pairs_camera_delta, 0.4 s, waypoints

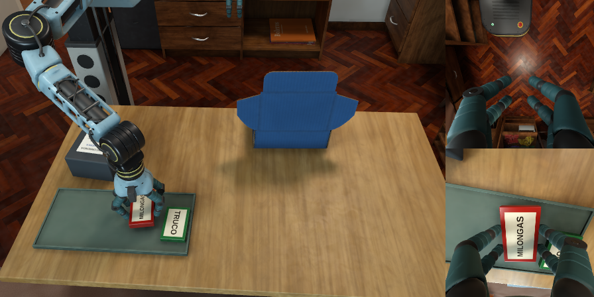R -194 140 928, 2 69 72, 99 -9 6, 53, tips 19 -34 131, 19 35 131, -19 35 131, -19 -34 131. L 43 -493 1393, 2 69 72, 6 -72 69, 26, tips 19 21 131, 19 -21 131, -19 -21 131, -19 21 131. Base. Camera 802, -2 -69 -73

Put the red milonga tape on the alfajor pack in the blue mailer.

R: position x=+14 y=-82 z=-30 rotation rx=+0.0 ry=+0.6 rz=+0.5 grip=-15 thumb thumb_x=+0 thumb_y=+9 thumb_z=-1 index index_x=+0 index_y=-14 index_z=-2 middle middle_x=+0 middle_y=-13 middle_z=-2 ring ring_x=+0 ring_y=+13 ring_z=-2 | L: position x=+0 y=+0 z=+0 rotation rx=-0.1 ry=+0.0 rz=+0.0 grip=+1 thumb thumb_x=+0 thumb_y=+0 thumb_z=+0 index index_x=+0 index_y=+0 index_z=+0 middle middle_x=+0 middle_y=+0 middle_z=+0 ring ring_x=+0 ring_y=+0 ring_z=+0 | base forward=+0 left=+0 turn_left=+0.0
